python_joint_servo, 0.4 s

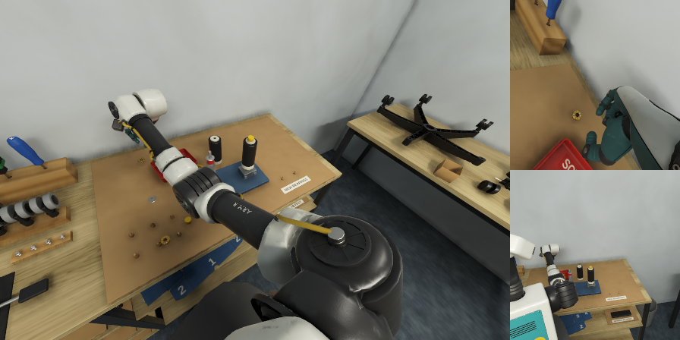R joints 65 4 55 12 -77 -14, 733 -246 105, 0 0 -100, 98 22 0, 18, tips 17 24 107, 17 69 108, 7 44 74, -10 40 66, -22 39 60. Torso joints 233. Base. Head -51 42. Camera 112 -68 588, 36 -58 -73, -77 -62 11
arm.servo_j([1.135, 0.073, 0.967, 0.201, -1.340, -0.252])
arm.gripper.move(0.018)
arm.move_thumb(0.017, 0.024, 0.107)
arm.move_index(0.017, 0.069, 0.108)
arm.move_middle(0.007, 0.044, 0.074)
arm.move_ring(-0.010, 0.040, 0.066)
arm.move_little(-0.022, 0.039, 0.060)
torso.move(0.233)
base.move(0.000, 0.000, 0.000)
head.move(-0.896, 0.739)

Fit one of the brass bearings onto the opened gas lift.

arm.servo_j([1.153, 0.076, 1.064, 0.202, -1.419, -0.237])
arm.move_middle(0.007, 0.043, 0.073)
arm.move_little(-0.021, 0.039, 0.060)
torso.move(0.205)
